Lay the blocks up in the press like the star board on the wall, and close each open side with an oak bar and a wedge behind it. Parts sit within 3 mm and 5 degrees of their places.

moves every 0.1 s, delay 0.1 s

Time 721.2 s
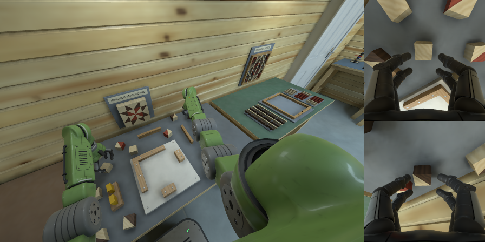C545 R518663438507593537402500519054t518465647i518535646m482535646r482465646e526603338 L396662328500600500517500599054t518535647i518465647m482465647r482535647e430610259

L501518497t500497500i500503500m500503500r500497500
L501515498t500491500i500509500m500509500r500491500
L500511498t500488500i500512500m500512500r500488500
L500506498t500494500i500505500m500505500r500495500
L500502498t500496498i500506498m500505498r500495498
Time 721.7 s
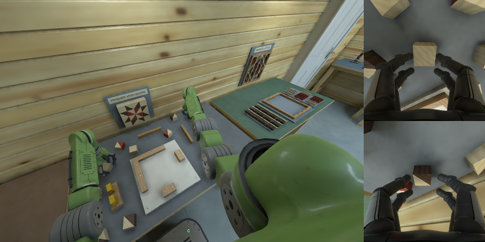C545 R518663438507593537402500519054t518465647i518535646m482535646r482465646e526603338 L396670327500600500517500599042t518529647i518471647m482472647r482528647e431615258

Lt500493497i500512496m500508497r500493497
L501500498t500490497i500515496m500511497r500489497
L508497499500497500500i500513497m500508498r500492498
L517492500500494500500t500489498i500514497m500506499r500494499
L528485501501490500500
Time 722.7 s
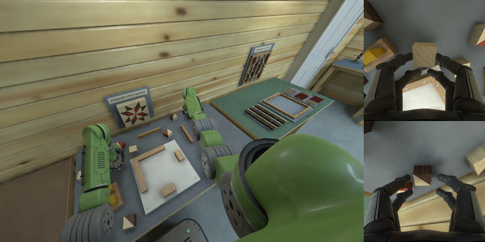C545 R518663438507593537402500519054t518465647i518535646m482535646r482465646e526603338 L417660329499600500492499600040t518527647i518471646m482486643r482514643e440614256

L547489503500483500500
L547496503499484500500
L544499502499485499500
L540499502500486499500
L532500501500488499500
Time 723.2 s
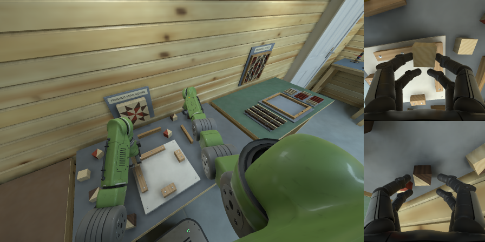C545 R518663438507593537402500519054t518465647i518535646m482535646r482465646e526603338 L442654331499600500463500593040t518527647i518471646m482486643r482514643e449614257

L524499501500491499500
L515499500500495500500
L507499500501498500500
hold
L500499498
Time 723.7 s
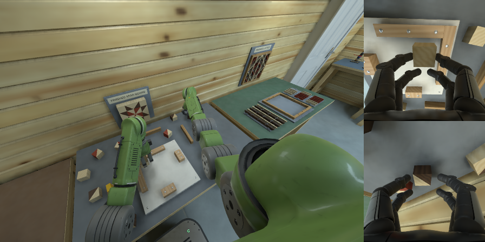C545 R518663438507593537402500519054t518465647i518535646m482535646r482465646e526603338 L453655332499600500450500586040t518527647i518471646m482486643r482514643e453615258

hold
hold
R501506495 L500508497
R502514493 L500516496500499499500
R503518493500501500500 L499520495
R502516495t500503500i500497500m500497500r500503500 L497519496500500500500t500492498i500512497
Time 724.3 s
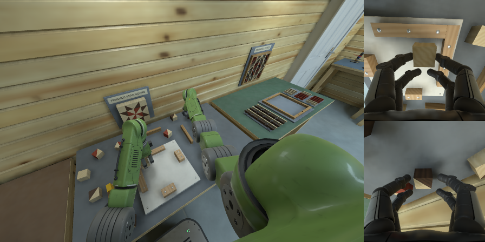C545 R518666437507593537402500519054t518465647i518535646m482535646r482465646e526605337 L454658331500600500449500586040t518527647i518472646m482486643r482514643e453618257

R501514496t500505500i500495500m500495500r500505500 L497517496t500497499i500504499
R500510497t500505500 L496513497t500501500i500499500m500499500r500501500e499504497
R500504498t500505500i500495500m500495500r500505500 L497507497t500501500i500499500m500498500r500502500
R500501498t500503499 L498503497t500502500i500498500m500497500r500503500
Rt500507498i500491498m500491498r500509498e500503501 L499500497502500501500t500502500i500498500m500497500r500503500e500500501
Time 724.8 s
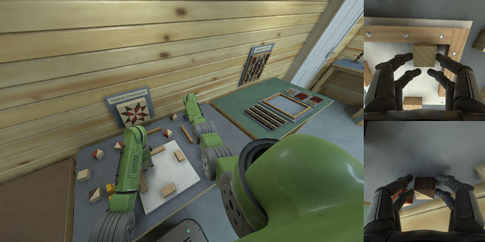C545 R519673436508593536402500520044t518470647i518530647m482530647r482470647e526607336 L452667330500600500449500586043t518529647i518470647m482486643r482515643e453622255

R499498497t500509498i500487497m500487497r500513497e500502501 L500498498504500502500t500506500i500494500m500492501r500508501e502506494
R496496491500499500500t500507498i500490497m500488497r500512497 L501496497509500505500t500506500i500493500m500484502r500515502
R492491483500497500500t500496501i500504501m500499500r500501500e498518486 L502495496514500509500t500504500i500496500m500484503r500515503e503508489
R487484474500495500500e499515490 L502495496517500510500i500499500m500488502r500512502e506519472
R483477467500493500500t500494502 L501495498517500509500i500501500m500493501
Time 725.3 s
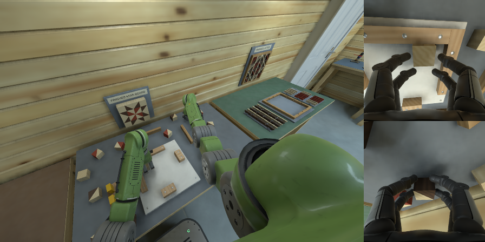C545 R517672432507593536402500518025t518479645i518519644m482529646r482472646e526611333 L452665330493599511450487585056t518535647i518464647m482472645r482528645e454625248

R480472462501492500500i500504501m500497500r500502500e496526472 L496497504511500506500e502510487
R478472459500492500500r500503500e495525473 L492499511i500501500r500502500e499500507
R477475461499492500500e495516475 L490500515e498497515
R477481461499491500500m500496500r500504500e495511475 L490500515e498496515
R478490460499491500500e496513474 L493500509e498498509
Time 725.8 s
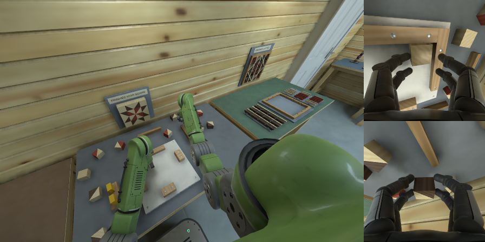C545 R507659414501593538400500504039t518472647i518527646m482529647r482471647e524623319 L450664335484595527452469582055t518535647i518464647m482465646r482534646e455630245

R478495458499491500500e496514474 L496498502e499500504
R478498458499491500500m500495499r500505499 L500494495
R477498458500492500500 L502489490
R477499459500492499500 L498484485499500499500
R478500459499491499500 L490482479498500499500
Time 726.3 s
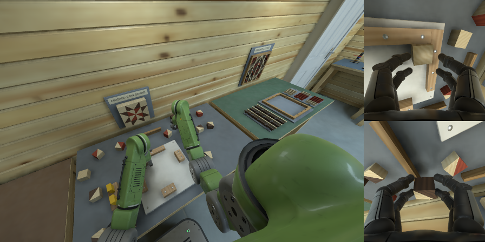C545 R496657393495593538401500488039t518472647i518527646m482529647r482471647e523631304 L448663336484595527452469582055t518535647i518464647m482465646r482535646e455630246

R478500460499491500500r500506499 L482481470497500498500
R477499459500491500500m500494498 L476482462495500497500
R477499459500492500500r500506498 L471488458494499497500
R478499459499492500500 L468495457494499497500
R479500459499491500500r500507498 L467499460494500497500
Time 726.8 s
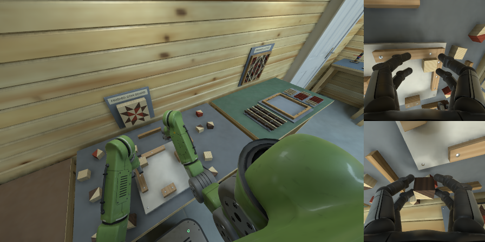C545 R484657372490593537404500473039t518472647i518527646m482528647r482471647e523635290 L439654320488597521451475583055t518535647i518465647m482465646r482535646e451626237

R478500460499491500500 L465500465493500497500
R478500460500491500500 L464500470493500497500
R479500461500492500500m500493498 L463501474494500497500
R481500462499492501500r500507498 L462501477494500497500
R482499465499493501500r500508498 L461502481494500497500
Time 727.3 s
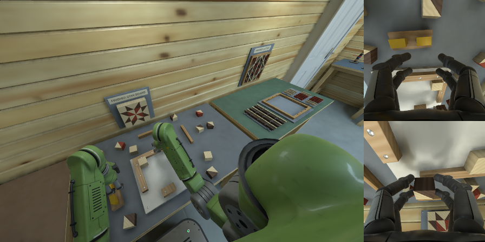C545 R472657351485593535409501459039t518472647i518527646m482529647r482471647e525638279 L421654303494599511450487585055t518535647i518465647m482465646r482535646e448623229

R485499472499494500500m500493499 L463509486494500498500
R489499480500495500500 L466516491495500498500
R494500488m500492499 L472517495496499499500
R497500493 L478513497497499499500
R500499497499499500500r500508499 L487507498498500500500
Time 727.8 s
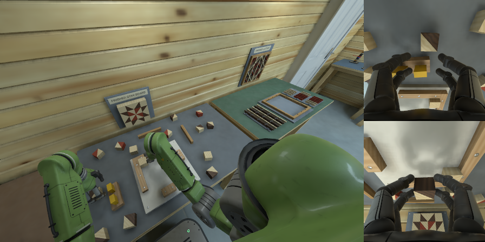C545 R465657338481593533413500450039t518472647i518527646m482529647r482472646e527638274 L402660296500600502449498586055t518535647i518465647m482465646r482535646e442620233

Rm500491498 L494503499
hold
Rr500509498
L501499499500500500500
Rm500491498
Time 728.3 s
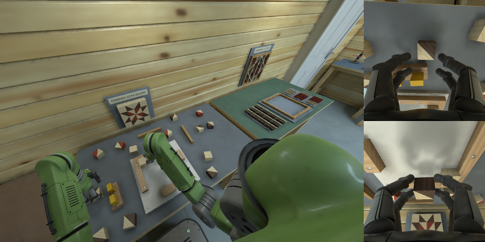C545 R465657338481593532414500449039t518472647i518527646m482528647r482472647e527638274 L398662295500600500449500586055t518535647i518465647m482465646r482535646e440620234

hold
Rm500490498
Rr500510498
hold
R501500500 L501499500
Rm500490498
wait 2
R500509500501501500500m500489498 L501507500
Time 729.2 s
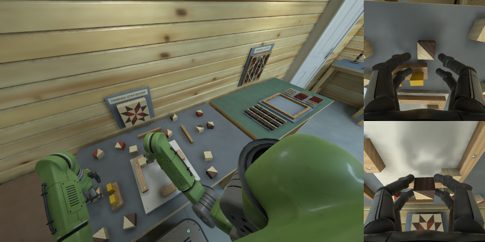C545 R465657338481593532414500449039t518472647i518527646m482528647r482472647e527638274 L398662295500600500449500586055t518535647i518465647m482465646r482535646e440620234

R499518500r500511497 L500514502
R499522502501500501500 L500517502
R499520503t500497500i500503500m500492498r500508498 L500517501501501500500t500497500i500503500m500502501r500498501
R499517503t500493500i500508500m500497498r500502498 L501514500t500491500i500508500m500508501r500492501
R499512503t500493500m500499498r500501498 L501510500t500488500i500512500m500512500r500488500
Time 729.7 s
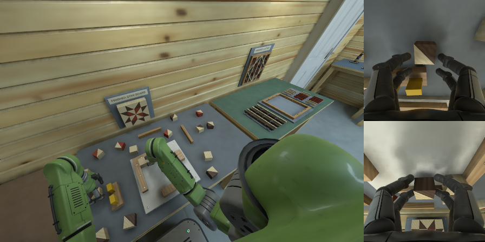C545 R464667339481593533414500450041t518471647i518528646m482528647r482472647e528642273 L398670296501600500450500586052t518534647i518466647m482466647r482534647e440624234

R499507502m500500498r500500499 L501505500t500489500i500512500m500512500r500488500
R500503501m500501499r500499499 L500502499t500498499i500504499m500503499r500497499
R500500500499500502500m500501499r500499500 Lt500496498i500509497m500505498r500496498
R501498499498500504500m500502500r500498500 Lt500493497i500514496m500507497r500493497
R502496499495500509500m500504501r500497501 L500497499i500513496m500507497
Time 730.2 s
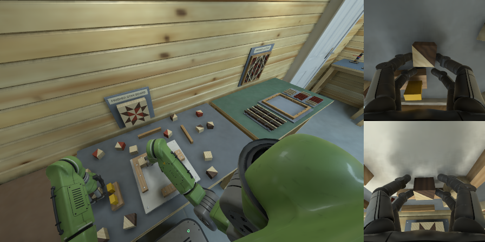C545 R463669340479592532414498450054t518465647i518535646m482530645r482470645e528643273 L398672297500600500450500586041t518528647i518471647m482477646r482523646e440626234

R503496499492500514500r500496501 L501492499t500488497i500516496m500508497r500491497
R502495500491500517500m500503501 L501485500
R500495498491500516500m500502501 L502479500m500503499r500497499
R494496495494500510500 L504473501500502500500m500501500
R488499492r500499500 L507470502499505500500
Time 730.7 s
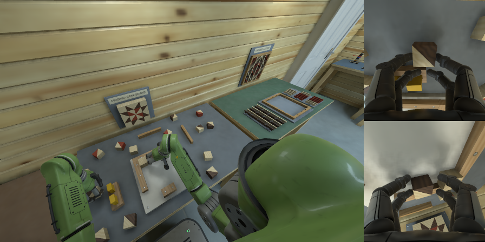C545 R463667339457588519417470452054t518465647i518535646m482534647r482466646e532645272 L398665297500600501450500587040t518527647i518471646m482486643r482513642e440623234

R484499490 L510469503499508500500
R485499491 L513471504500510500500e502484504
R490499494 L516480506500511500500e503492504
R495499498 L518489507500512500500e503497503
R501495501 L519496507500513500500e504500503
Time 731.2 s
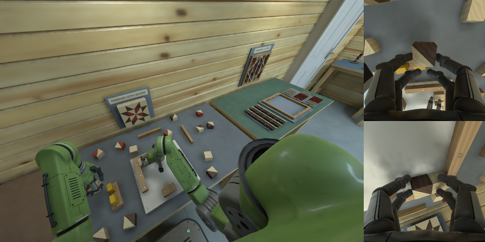C545 R456667336456588518418469452054t518465647i518535646m482535647r482465646e531645273 L405652299500600500465500594040t518527647i518471646m482486643r482514643e441615236

R507490504 L518498507500513500500
R512485507500497500500 L518500507500512500500
R515481511500493499500 L518500506500512499500
R520480517500488498500 L519500506500513499500
R526481522501485497500 L518499507500513500500
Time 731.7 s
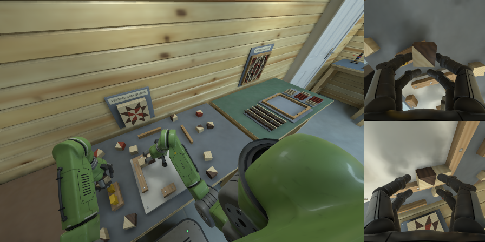C545 R461660340455588515421469447054t518465647i518535646m482535647r482465646e530643275 L414652303500600500487500599040t518527647i518471646m482486643r482514643e443615237

R530488526501483496500 L518499507501513500500
R532495528501482495500e498493515 L518499507501513500500e504503503
R534499529502481495500e499495514 L518499506500513500500e504503504
R533499529502480495500 L518499507500512500500
R533499530502480495500 L518499506500512500500
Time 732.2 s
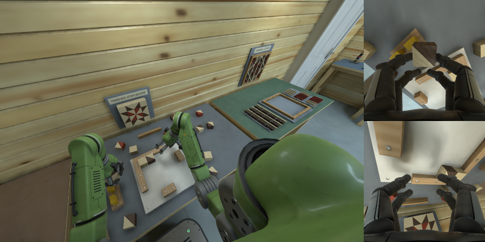C545 R477657354459591504440476424054t518465647i518535646m482535647r482465646e528637287 L423652307500600500511500599040t518527647i518471646m482486643r482514643e445615238

R533499529502481496500 L518499506500513500500
R533499528503481496500 L518499506500513499500
R533498528504481496500 L518499507501513499500
R533499528504481496500 L518499506501512500500
R533499527504481496500 L518500506500512500500
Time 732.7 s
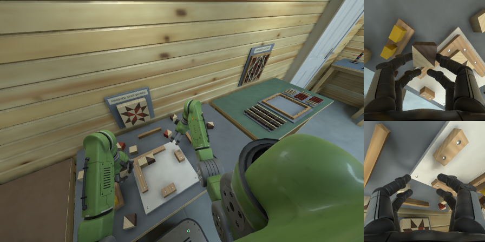C545 R495657369466594494469482407054t518465647i518535646m482535647r482465646e530626301 L433652311500600500534500594040t518527647i518471646m482486643r482514643e447615240

R533499527504481497500 L517499506500513500500
R533499528504481497500 L517499506500513500500
R533499528504481497500 L518499506500512500500
R533499528505481497500 L517500506500512500500
R533498527505481498500 L517499506501513499500
